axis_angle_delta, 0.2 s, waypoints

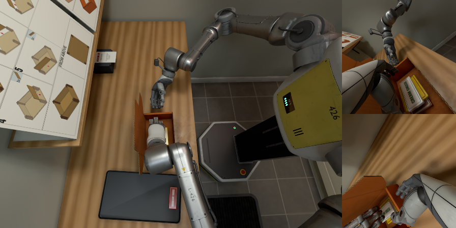R 602 -145 108, 6 97 -23, 51 -22 -83, 47, tips 13 19 134, 25 82 136, 6 82 136, -11 83 132. L 601 13 112, 10 -1 -100, -3 100 -2, 104, tips 8 16 130, 25 -118 132, 7 -118 132, -11 -119 128. Base. Camera 570 160 814, -4 -34 -94, -100 4 3

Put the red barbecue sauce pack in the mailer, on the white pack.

right position: 0.0 0.0 0.0; rotation: 0.58 0.31 0.75 0.2; gripper: 4.7; thumb: 0.0 0.0 0.0; index: 0.0 -0.1 0.0; middle: 0.0 0.0 0.0
left position: -0.8 5.0 1.0; rotation: 0.10 0.99 -0.06 0.4; thumb: 0.0 -0.1 0.1; index: 0.0 0.1 0.1; middle: 0.0 0.0 0.0; ring: 0.0 0.0 0.0
base: 0.0 0.0 0.0
